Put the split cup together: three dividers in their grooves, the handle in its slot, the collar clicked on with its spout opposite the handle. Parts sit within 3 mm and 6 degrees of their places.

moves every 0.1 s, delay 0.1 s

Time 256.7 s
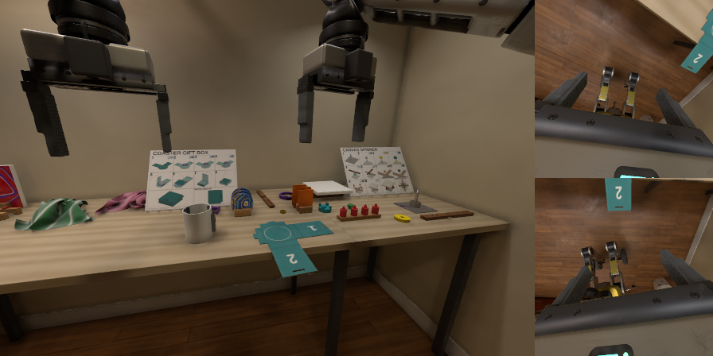C515 R530506328500600500590500543110e578484284 L449510312500600500590500543110e437489249

hold
R500498500 L500498500
R500493500e500493500 L500493500e500493500
R500486500e500486500 L500487500e499485500
R500480500e500480500 L500480500e500480500
R500476500e498478500 L500475500e504479502
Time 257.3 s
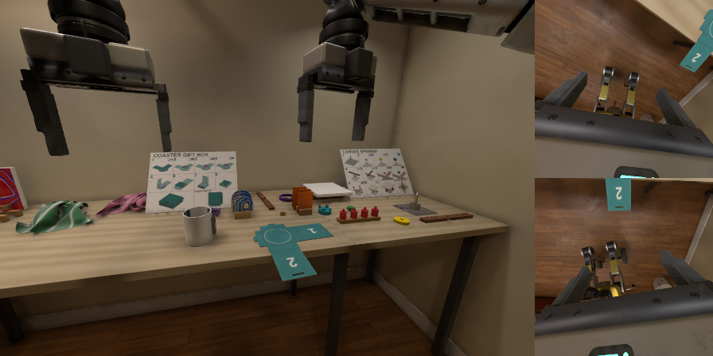C515 R530506328500600500590500543110e578484284 L449509312500600500590500543110e437489250

R500474500e497477500 L500474500e508477501
R500477500e499478500 L500477500e505478500
R500479500e500479500 L500479500e501479500
R500480500e501479500 L500480500e500479500
R500479500e500479500 L500479500e500479500
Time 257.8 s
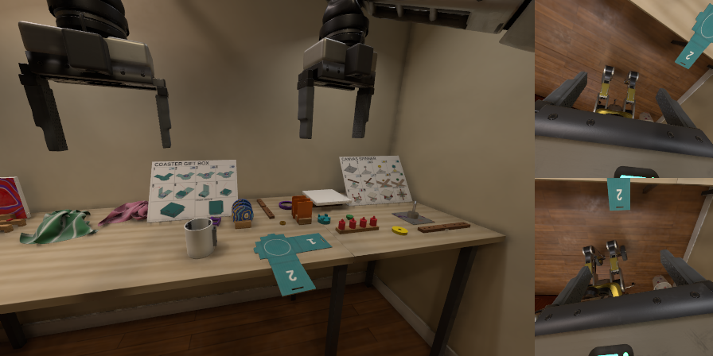C515 R530505328500600500590500543110e577485284 L449508312500600500590500543110e439490250

R500479500e501479500 L500479500e499479500
R500479500e500479500 L500479500e501479500
R500480500e500480500 L500480500e500479500
R500480500e500480500 L500480500e499480500
R500480500e501480500 L500480500e498480500
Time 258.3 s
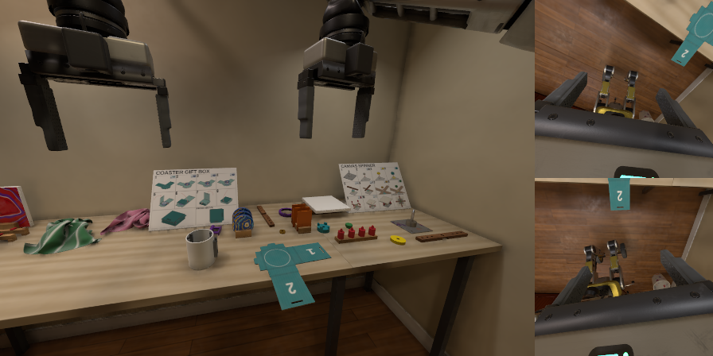C515 R530504328500600500590500543110e577484284 L449508312500600500590500543110e439489250

R500480500e501479500 L500480500e498480500
R500483500e502480500 L500483500e494480500
R500489500e503484500 L500489500e492483498
hold
hold
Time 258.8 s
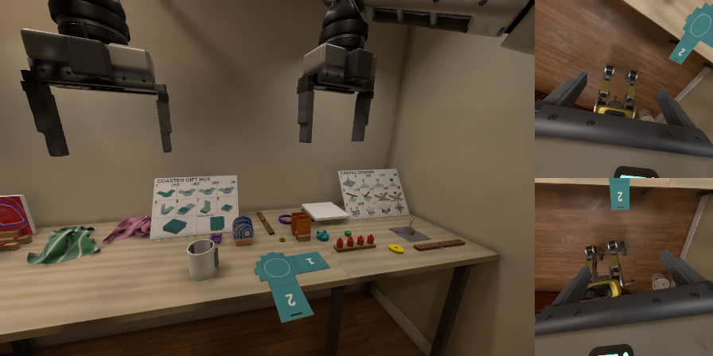C515 R530507328500600500590500543110e578484285 L449510312500600500590500543110e436489249

hold
hold
hold
B500500495
B502500481
B504500463
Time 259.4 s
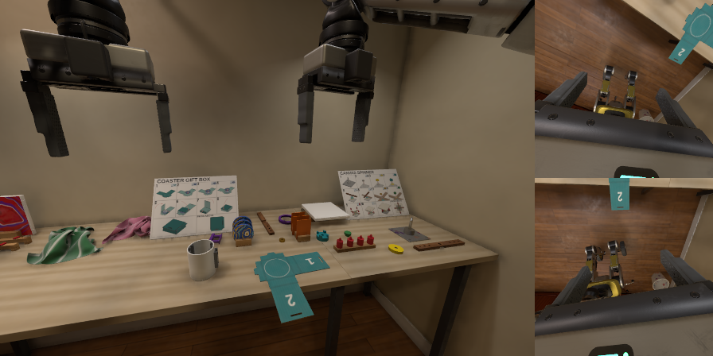C515 R530506328500600500590500543110e579484284 L449510312500600500590500543110e437489250

R502500500 L501500501 B505500448
B505500438
L501500500 B506499434
L501499500 B506499436
R500500501 B505500445
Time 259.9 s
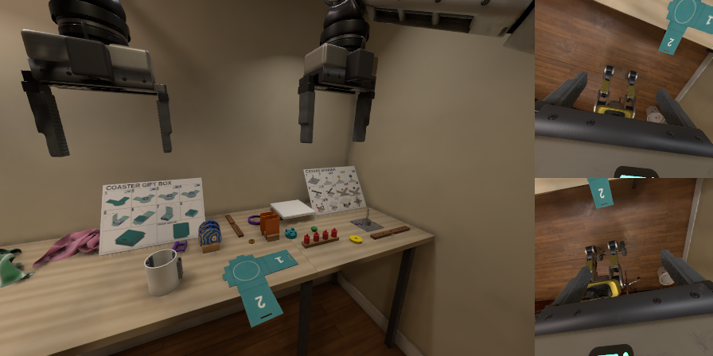C515 R531506328500600500590500543110e580484283 L449510312500600500590500543110e438489252

B503500459
B502500476
B503500492
R498500500 L498500500 B512500500
B526500502
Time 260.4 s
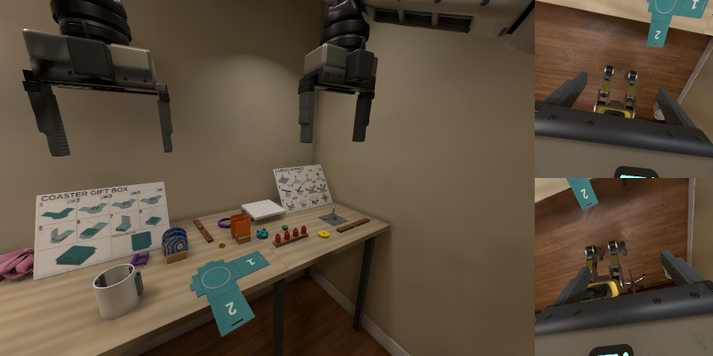C515 R531506328500600500590500543110e578484284 L449510312500600500590500543110e437489250

B540500501
B551500500
B558500500
B562500500
B562500501
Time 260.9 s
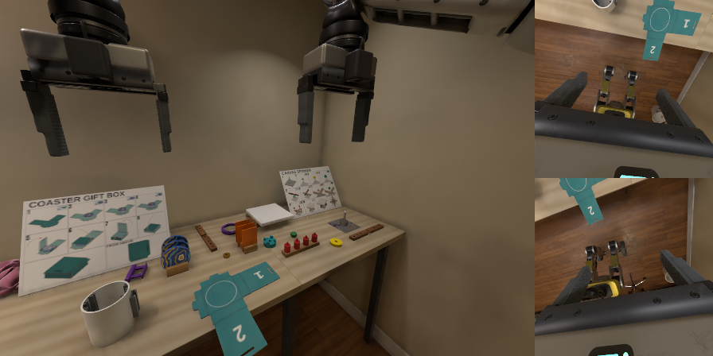C515 R530506328500600500590500543110e578484285 L449510312500600500590500543110e437489250

B558500501
B549500500
B538500500
B525500500
B511500501
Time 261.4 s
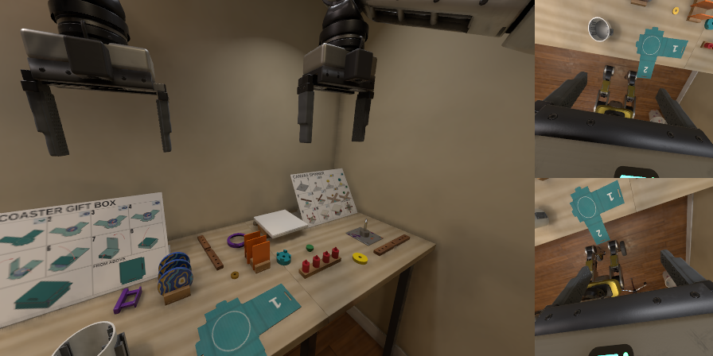C515 R530506328500600500590500543110e578484285 L449510312500600500590500543110e437489250

B502500506
B499500517
B499500530
R498501502 L498501501 B500500543
B501500554
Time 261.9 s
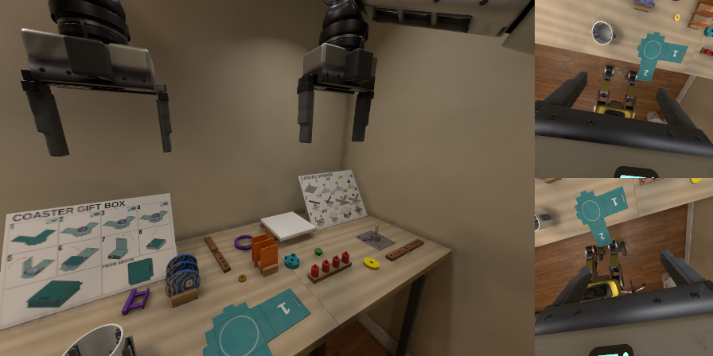C515 R530506328500600500590500543110e576484286 L449510312500600500590500543110e436489248

L499500499 B501500563
R499499500 B500500570
B500500575
R499500499 B500500578
B500500577
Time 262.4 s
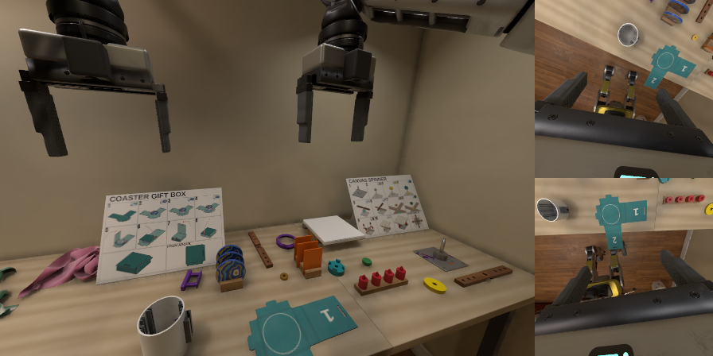C515 R530506328500600500590500543110e577484285 L449510312500600500590500543110e436489249

B500500574
L500500499 B500500569
B500500562
B500500553
R501500500 B500500541
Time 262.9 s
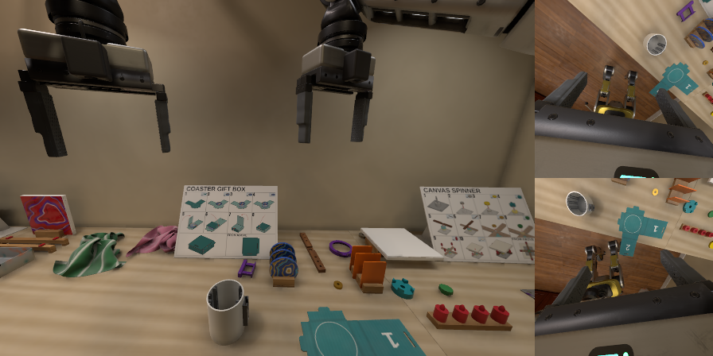C515 R530506328500600500590500543110e576484286 L449510312500600500590500543110e436489248

L501500501 B500500529
R502500500 B500500516
R502500500 L502500501
hold
hold
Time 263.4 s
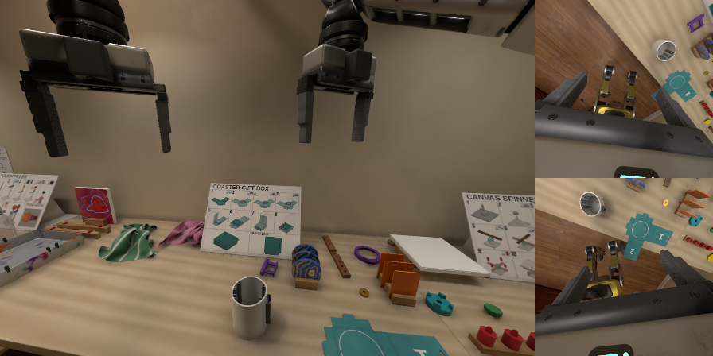C515 R530506328500600500590500543110e578484284 L449510312500600500590500543110e437489250

hold
hold
R501500500
R504499501
R510498503502501501500
R517496506503502501500e509501494
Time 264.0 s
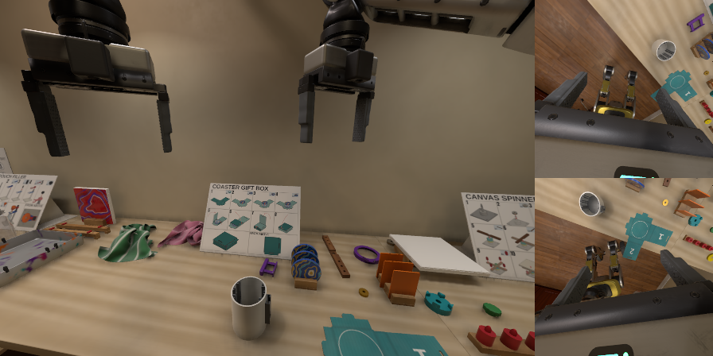C515 R532506328500600500590500543110e579485284 L449510312500600500590500543110e437489250

R524495508503502502500e512501491
R531494509504503502500e516503489
R539495510505503503500e521506487
R547496510506504503500e524508486
R553498509506504503500e526510484
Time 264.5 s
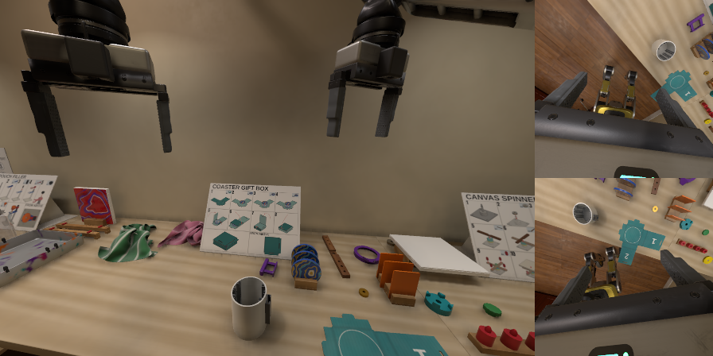C515 R548503333496600508592501539110e589487278 L449510312500600500590500543110e437489250

R558501508506504503500e528513484
R563506507505503503500e529517484
R567512505504503504500e530520484
R568519504504502504500e530524484
R567526502503501503500e530528486
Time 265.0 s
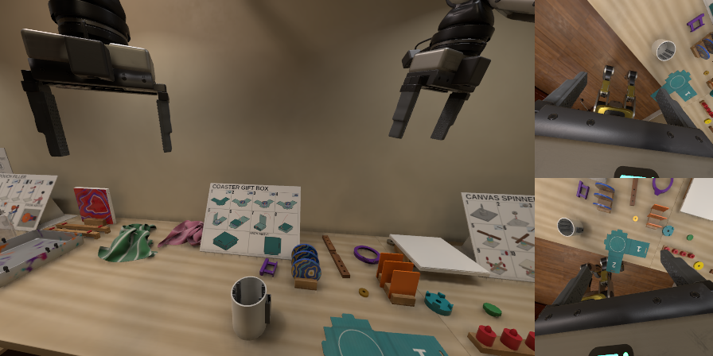C515 R580507336489598518594505533110e605497270 L449510312500600500590500543110e437489250

R564534502502499503500e528531489
R560542502501497503500e526534492
R553549502500495503500e523537496
R545554504499493502500e520539500
R535558506498490501500e516538505
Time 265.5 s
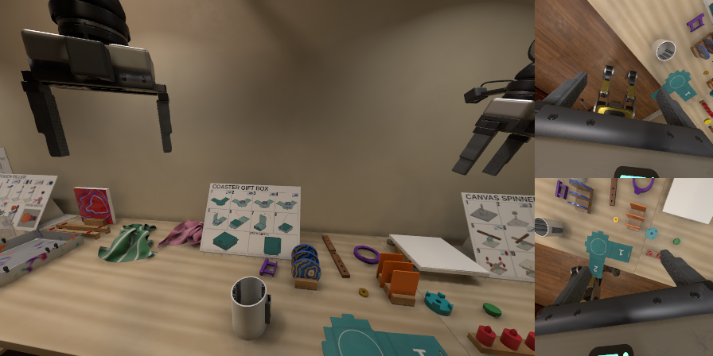C515 R612528338481596520592510538110e618516267 L449510312500600500590500543110e437489250

R525560509497487501500e511536509
R516560512497485500500e507536512
R507557514498484499500e505535517
R499552516498482498500e501532519
R493547518499480497500e498526522
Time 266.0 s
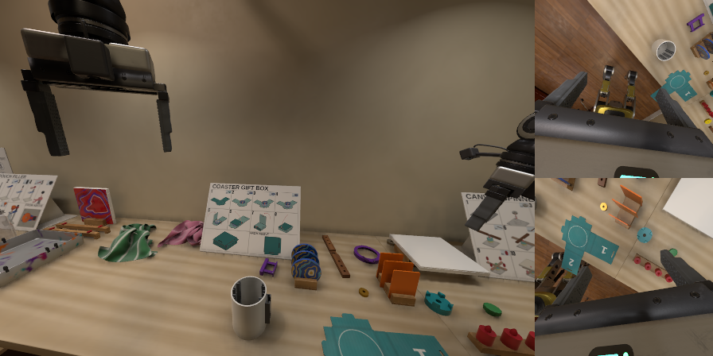C515 R621559344476596510579514560110e621535274 L449510312500600500590500543110e437489249

R488542520499480496500e495522522
R485535521500480495500e493517523
R483528521500479494500e492513523
R483521520500480494500e490511523
R483516520501481494500e489508521
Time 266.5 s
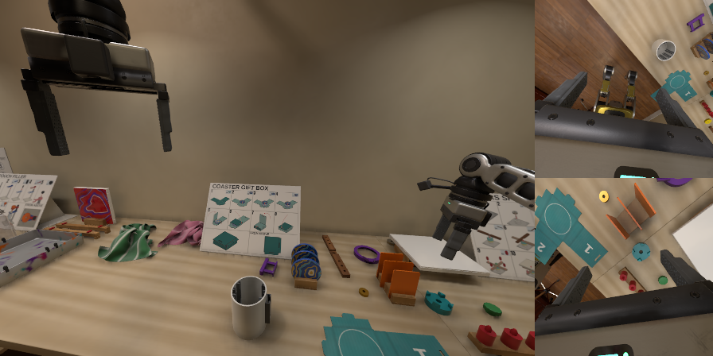C515 R615577353481598501555510583110e618542283 L449509312500600500590500543110e437489250

R484512518501482493500e490505519
R486507517501483493500e490501516 Le500500500
R488503515502485493500e491499514
R490499516502486493500e490498513
R490499513501489494500e491497511
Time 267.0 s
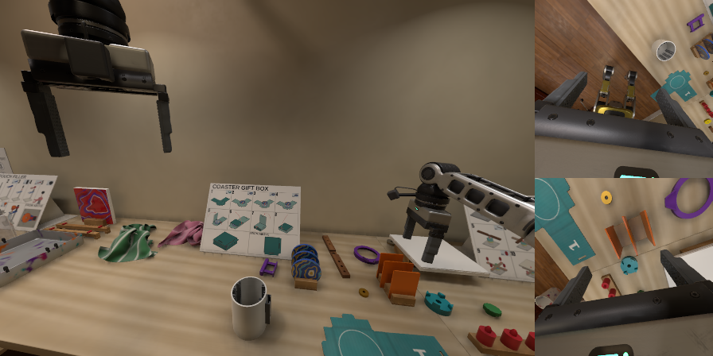C515 R606582364494600499523502597110e612544295 L449510312500600500590500543110e437489250

R494500508501492496500e494498507
R496499506501494497500e496499504
R497499504e497499503
R499500502500499499500e498499501
R500500500
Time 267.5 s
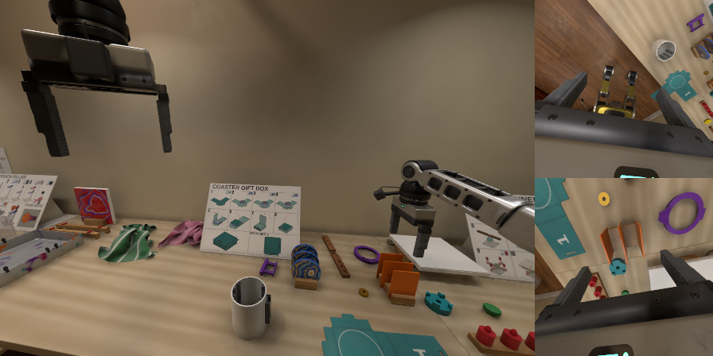C515 R604582367500600500513500599110e610544297 L449510312500600500590500543110e437489249

hold
hold
R499514499500501501460
R498527499500501501460
R498531499500501500460
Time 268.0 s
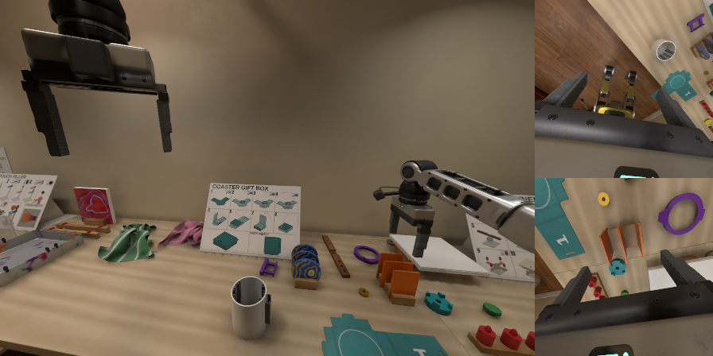C515 R603584367500600500513500599110e610544297 L449510312500600500590500543110e437489250

R498525499501501500460
R499515499501500500460
R500505499500500500485
R500500500
hold
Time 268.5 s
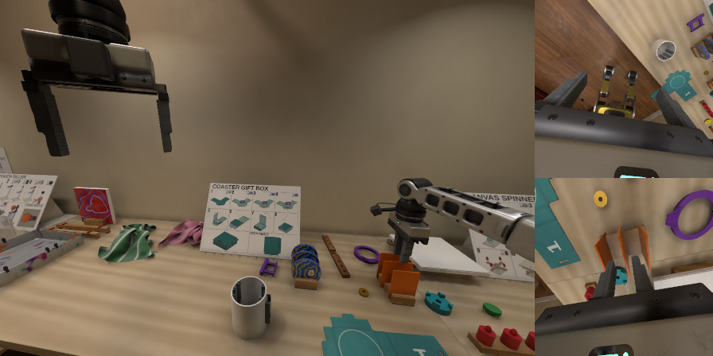C515 R603595367500600500514500599026e612546295 L449510312500600500590500543110e437489250

R500501500
R500509500
R500519501
R500522501
R500520501
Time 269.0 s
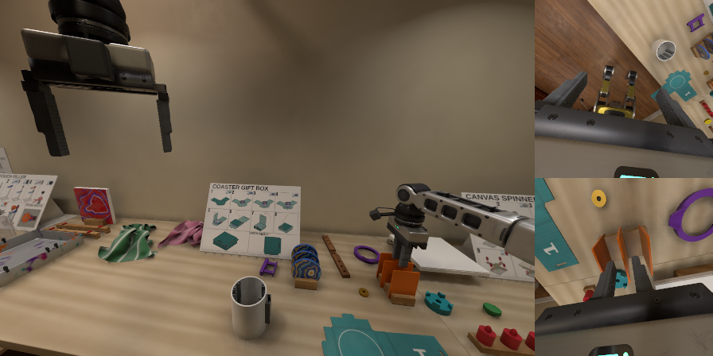C515 R603601367500600500514500599026e612546295 L449510312500600500590500543110e437489250

R500512501
hold
R500500500
R500499500500500500474
hold
R500500500
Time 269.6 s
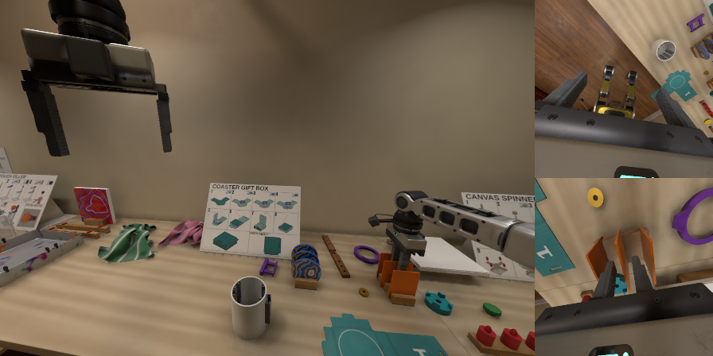C515 R603604367500600500514500599011e611547296 L449510312500600500590500543110e437489250

hold
hold
hold
R500484500
R500466500
R500453500
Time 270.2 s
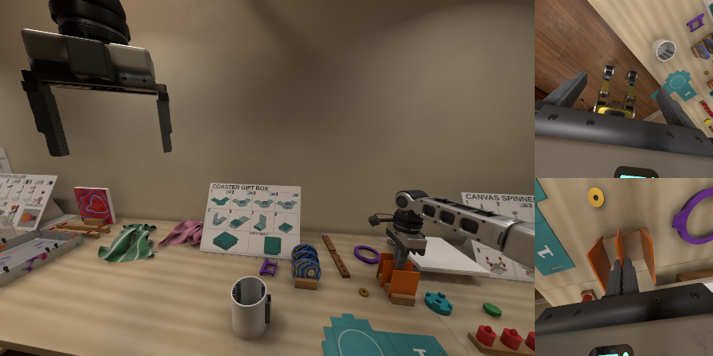C515 R603599367500600500514500599002e611546295 L449510312500600500590500543110e437489249

R499449501
R493450503
R484455506e486488516
R469471511500500499500
R456487515500500498500
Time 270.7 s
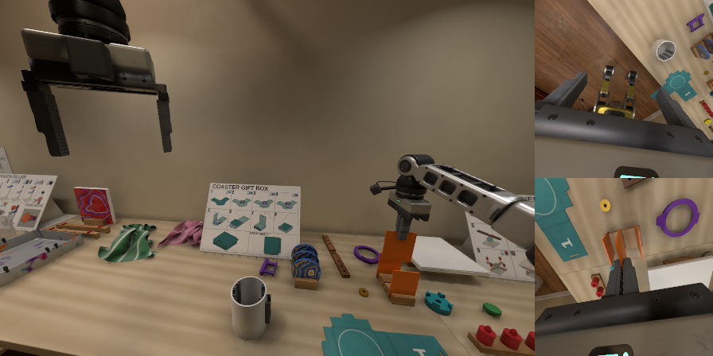C515 R598574369500600500514500599002e606541302 L449510312500600500590500543110e437489250

R448498513
R446500507500500499500
R446500503500500499500
R446500501
R446500499499500499500
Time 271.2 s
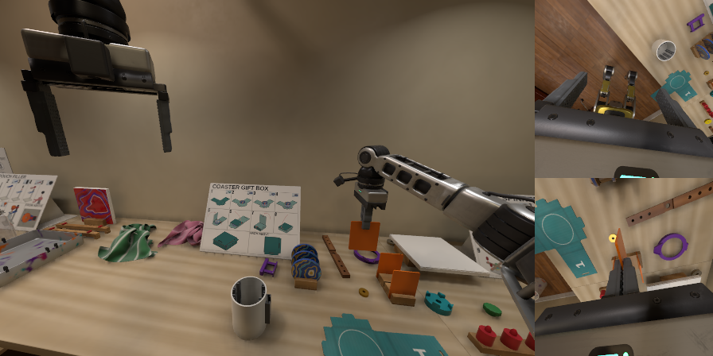C515 R571573373503600500514499599002e595541311 L449510312500600500590500543110e437489250

R446500496e478497515
R446500492500499499500e478495514
R447499489e480497511
R449499484e481498510
R450499481500500500500e481494509
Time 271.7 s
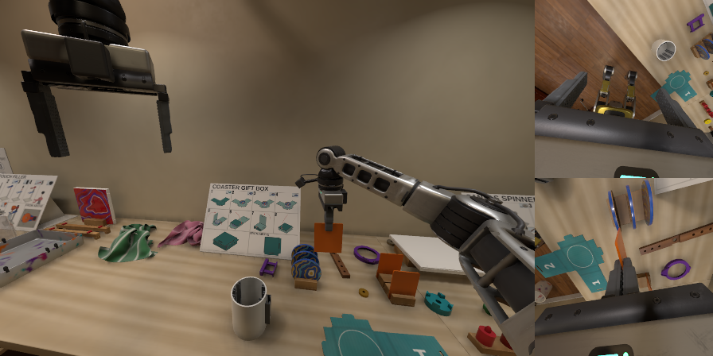C515 R545573370505600500513499599002e586540317 L449510312500600500590500543110e437489250

R450500480499500499500e479491508
R450499479499500499500e476489508
R450500478e474489508
R451500477500500499500e471492508
R452499476e470494507
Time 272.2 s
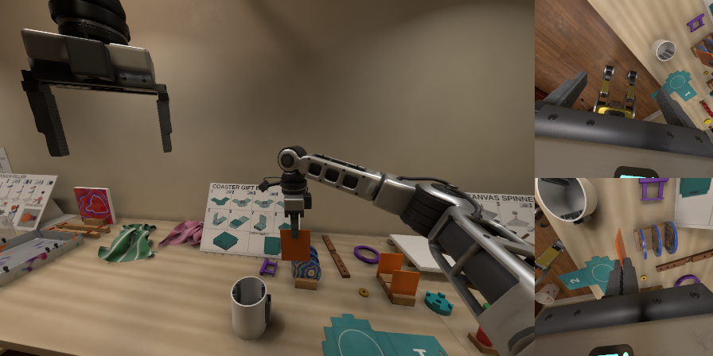C515 R516573358507600499513500599002e570534323 L449510312500600500590500543110e437489249

R453499474e470491505
R455499472e470487503
R458501472500499499500e469490502
R468506478
R480509487
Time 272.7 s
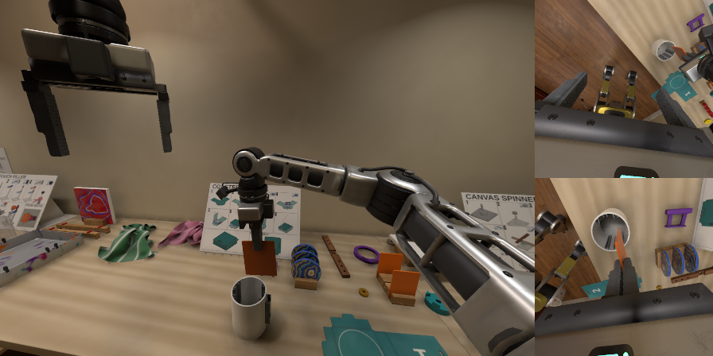C515 R494573345508600500513499599002e557530324 L449510312500600500590500543110e437489250

R491507494
hold
hold
hold
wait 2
R501500501
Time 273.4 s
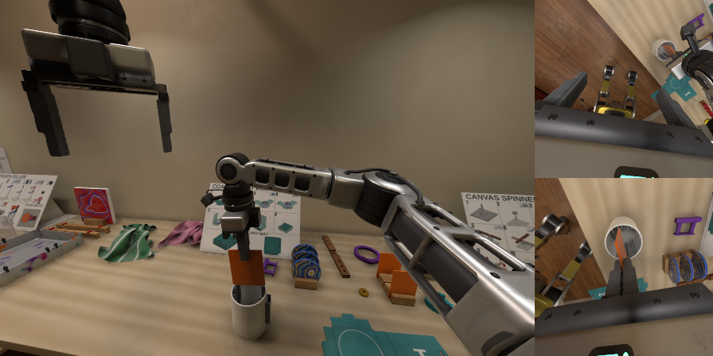C515 R488575341508600500513499599002e553531325 L449510312500600500590500543110e437489250

hold
hold
hold
R500505500499500500500
R500510500
R500510500
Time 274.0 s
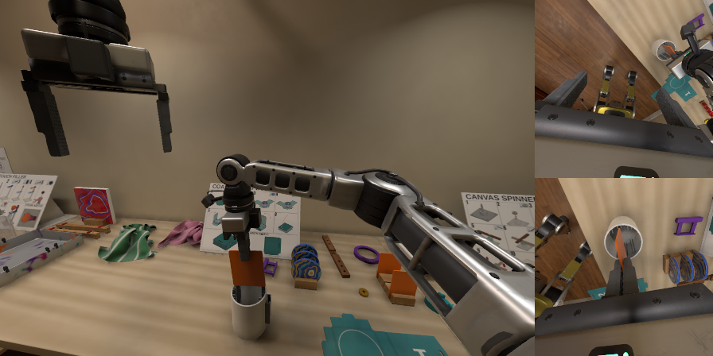C515 R489577341508600499513500599002e553531325 L449510312500600500590500543110e437489250

R500507500
R499504500
R498503500
R498502500
R498502500
